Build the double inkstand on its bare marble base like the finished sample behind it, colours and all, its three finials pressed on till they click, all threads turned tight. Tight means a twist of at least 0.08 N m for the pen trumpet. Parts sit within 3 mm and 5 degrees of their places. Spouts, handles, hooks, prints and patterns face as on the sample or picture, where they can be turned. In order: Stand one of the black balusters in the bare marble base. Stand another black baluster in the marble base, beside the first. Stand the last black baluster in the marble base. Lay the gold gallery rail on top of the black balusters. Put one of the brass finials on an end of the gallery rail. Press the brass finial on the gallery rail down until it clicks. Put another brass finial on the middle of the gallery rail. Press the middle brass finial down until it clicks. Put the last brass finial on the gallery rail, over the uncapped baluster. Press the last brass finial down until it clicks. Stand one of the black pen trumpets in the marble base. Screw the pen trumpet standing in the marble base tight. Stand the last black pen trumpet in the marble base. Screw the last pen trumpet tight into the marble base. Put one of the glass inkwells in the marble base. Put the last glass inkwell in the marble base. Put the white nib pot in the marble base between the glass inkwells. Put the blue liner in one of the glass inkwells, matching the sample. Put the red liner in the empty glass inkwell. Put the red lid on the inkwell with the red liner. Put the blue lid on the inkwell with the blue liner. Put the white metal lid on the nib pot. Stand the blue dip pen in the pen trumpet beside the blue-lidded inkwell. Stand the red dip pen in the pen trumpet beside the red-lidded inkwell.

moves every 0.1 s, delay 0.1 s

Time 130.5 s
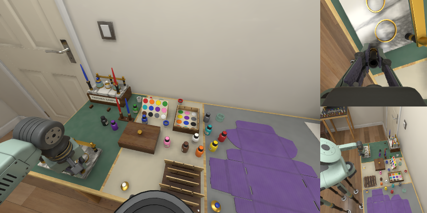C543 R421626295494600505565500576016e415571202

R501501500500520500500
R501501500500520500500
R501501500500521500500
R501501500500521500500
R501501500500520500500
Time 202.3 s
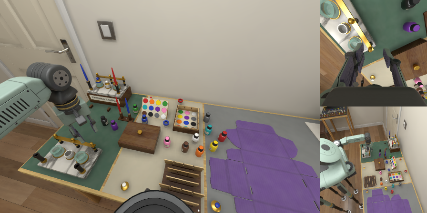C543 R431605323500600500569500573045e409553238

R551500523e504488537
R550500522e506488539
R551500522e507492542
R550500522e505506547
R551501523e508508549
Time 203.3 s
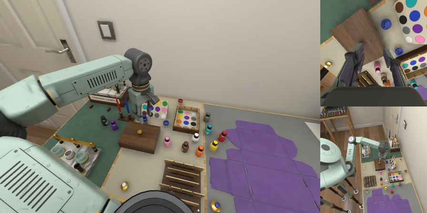C543 R487606347500600500569501573045e422549285

R546518520e524513543
R538527517e521511534
R528533512
R514530506
R505523502
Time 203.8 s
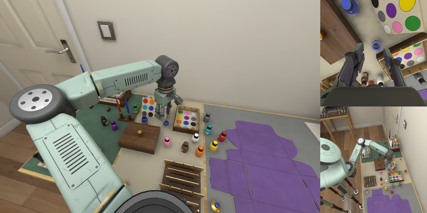C543 R505618354500600499569501573045e432557302

R500512500
hold
hold
hold
R499506500
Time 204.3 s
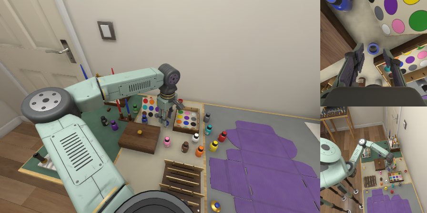C543 R505623355500600500569500573045e431558302

R499512499
R500514499
R500512499
hold
R500502500
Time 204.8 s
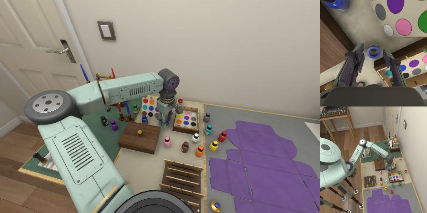C543 R505628354500600500569500573045e431561303

hold
R500500500500500500481
hold
hold
hold
hold
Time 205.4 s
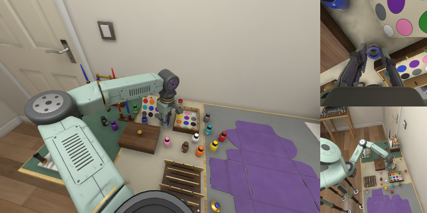C543 R505628354500600500569500573030e431561303

hold
R500495500
R500487500500500500495
R497474499
R493462498
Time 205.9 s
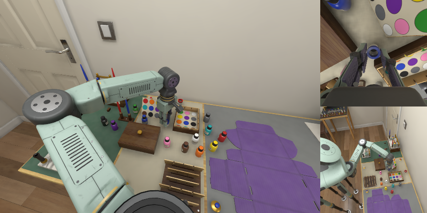C543 R504621354500600500569500573030e431558302

R484456495
R474456491500501500500
R464464487500502500500
R456474485499503500500
R451485483499504501500
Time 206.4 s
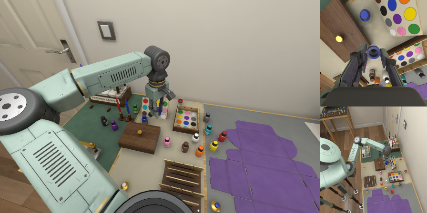C543 R490603349501600501571499571030e423551288

R448492482499504501500
R447497481499504500500
R448500482499503500500
R447501482500503501500
R446500482500504501500
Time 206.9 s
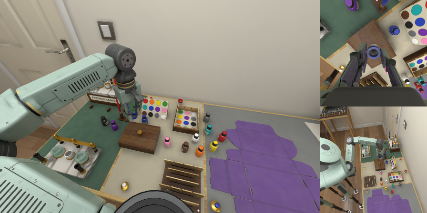C543 R459601338500600500576499565030e411556266

R448500482500504500500e490507461
R449501483499504500500e495494458
R447500482500504501500e498492460
R447499482500503501500e497501465
R448500482500503500500e497508470
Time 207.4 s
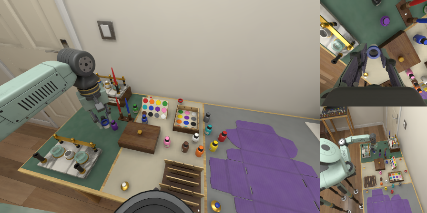C543 R434600330500600500580499560030e408557245

R448501482500504500500e501498471
R448501482500504501500e503493472
R448500482500504501500e503495477
R449503482500503501500e501504482
R449506482500503501500
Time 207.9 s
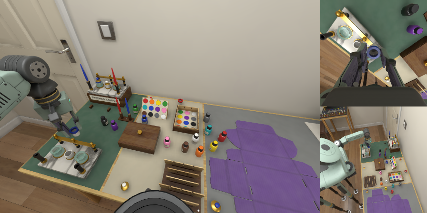C543 R407601321501600500584499555030e408557232

R451511483500503501500
R455518485
R470522490
R485522495
R495515499
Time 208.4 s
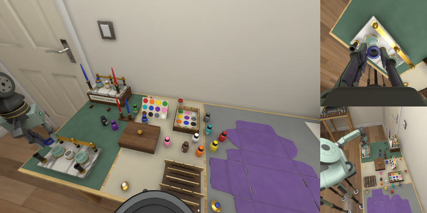C543 R388610314500600500585500553030e408564227

R500507500
hold
hold
hold
R500505500
R500509499500501499500
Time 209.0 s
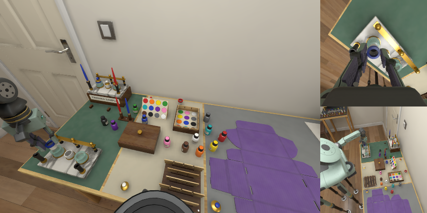C543 R387613314500600500585500552030e407565227

R500511499
R500510500
R500511500
R500512500
R500511500
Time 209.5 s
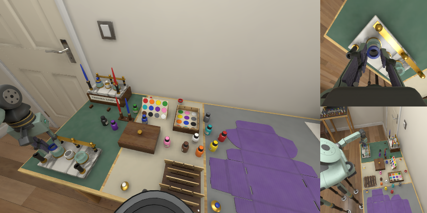C543 R387619314501600500586499552030e407568226

R500509500
R500506500
hold
hold
R500500500500500500510
hold
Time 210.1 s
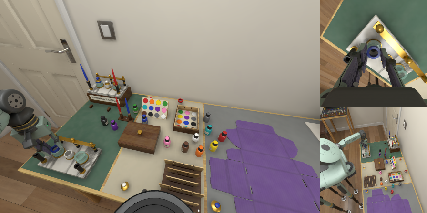C543 R387621314501600500586499552030e407569226

hold
hold
R500499500
R501491500
R503480501
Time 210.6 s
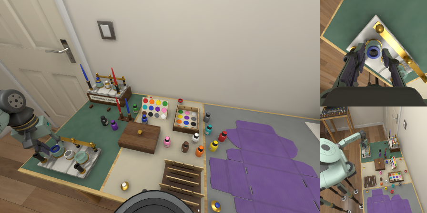C543 R388620314501600500586499552040e407569226

R512469505
R523464510500500500505
R536469515
R545476519
R550484522
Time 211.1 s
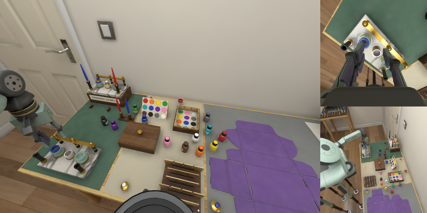C543 R399605318500600500585499552045e408560231

R552490522
R552494522
R553497523
R552499523
R554500524e505488534
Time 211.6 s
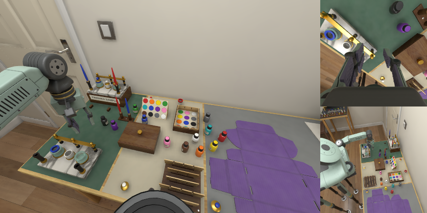C543 R427601330500600500585500552045e408555245

R551500525
R552500526
R552500528
R550500528
R549500528
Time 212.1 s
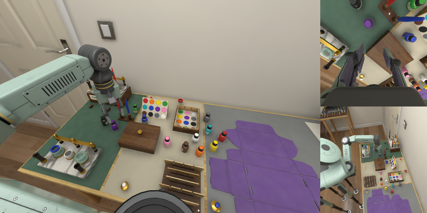C543 R456601345500600500585500552045e414550266

R549500530
R548500531
R548500532
R547500533
R546500534
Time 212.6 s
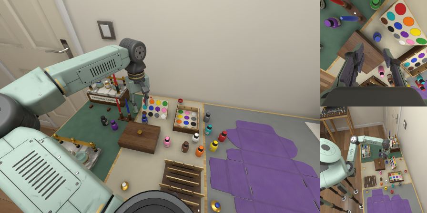C543 R482601361500600500585500552046e426548291

R545500536
R544500536
R543501536
R543503537
R543506537
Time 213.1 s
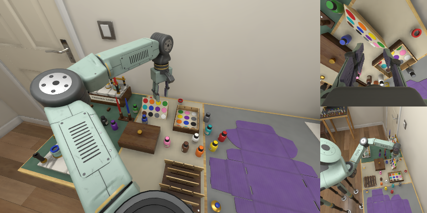C543 R504601378501600499586500552045e447549312

R543510537
R541517536501500501500
R538524534
R531533528
R521538520
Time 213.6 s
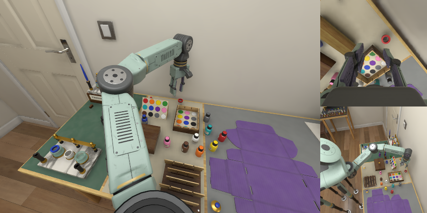C543 R525609396500600499585501552045e472557326

R511535511
R503525504
R499513501
hold
hold
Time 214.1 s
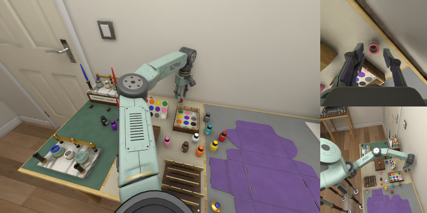C543 R530622400500600500585500552045e475563329

hold
hold
R500506499
R500512499
R499514499
R499512500
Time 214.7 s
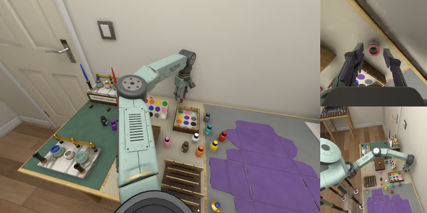C543 R529627400500600500585500552046e474565329

R500507500
hold
hold
R500500500500500500481
hold
hold
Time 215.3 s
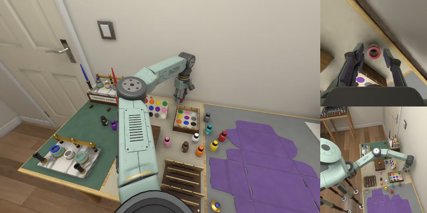C543 R530628400500600500585500552042e474566329

hold
hold
hold
hold
R500500500500500500495
R500495500
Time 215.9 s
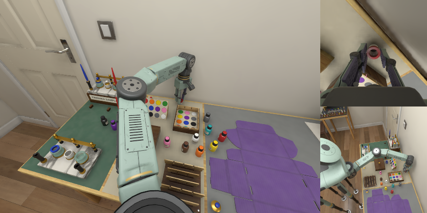C543 R530628400500600500585500552030e474566329

R500486500
R498472498e499483496
R494459494
R487452489
R479452483
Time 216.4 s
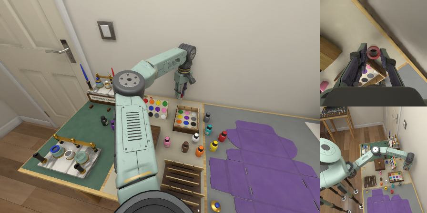C543 R526610397500600501585500552030e472557326

R471457477
R466464472
R462471469
R459477466
R457482465
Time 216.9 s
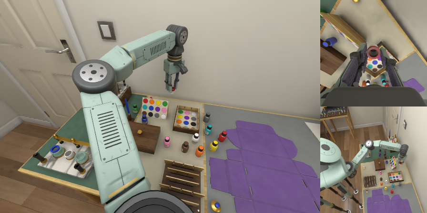C543 R509594383500600501585500552030e452546314

R456486464
R455489464
R455493464e461501463
R454495463e460510463
R454497462e463511461
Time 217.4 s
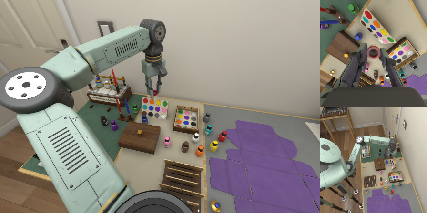C543 R486589364500600501586500552030e431545294

R454498463
R454499463
R454500463e474505452
R454502463e478501448
R454503462e481504448
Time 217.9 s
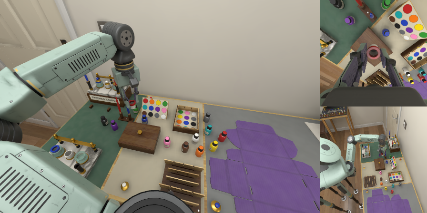C543 R460589343500600501585500552030e416547270

R455504463e484508450
R455505464
R455506463
R456509464e494509451
R457511465e498506450
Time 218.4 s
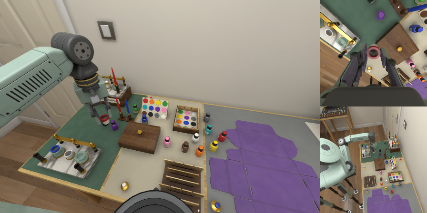C543 R438591326500600501585500552030e409553243

R458515465e504499449
R458520466e505503452
R463526470e503513461
R469534475e500523469
R480534484e499522481
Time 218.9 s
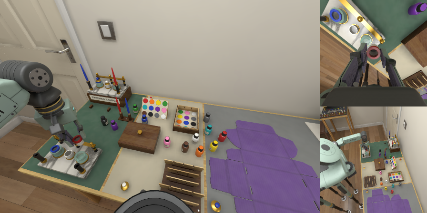C543 R417606308500600500585500552030e410559220

R491528493e499515490
R498518498
R500508500
hold
hold
